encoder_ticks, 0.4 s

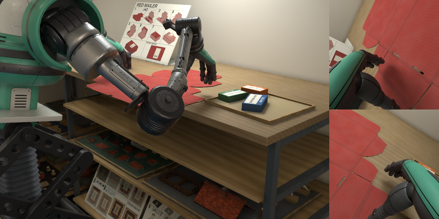R joints 37 44 -14 120 51 -89 37, 516 -205 879, -8 24 -97, 100 5 -7, 96, tips 15 -12 123, 21 106 124, 4 104 126, -13 107 122, -28 104 102. L joints 45 49 -35 136 38 -98 31, 451 169 870, 1 22 -98, -94 34 6, 96, tips 15 12 123, 21 -102 126, 4 -107 125, -13 -107 122, -28 -104 102. Torso joints 176. Base. Camera -379 -1084 1205, 62 71 -32, 75 -66 -1
2473,2553,1887,3415,2625,1038,2463,96,15,-12,123,21,106,124,4,104,126,-13,107,122,-28,104,102,2563,2603,1655,3595,2482,937,2396,96,15,12,123,21,-102,126,4,-107,125,-13,-107,122,-28,-104,102,176,0,0,2048

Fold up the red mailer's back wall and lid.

2446,2492,1988,3267,2786,1163,2351,96,15,-12,123,21,106,124,4,106,125,-13,107,122,-28,104,102,2433,2695,1756,3661,2692,1176,2180,96,15,12,123,21,-105,124,4,-106,125,-13,-107,122,-28,-104,102,176,0,0,2048
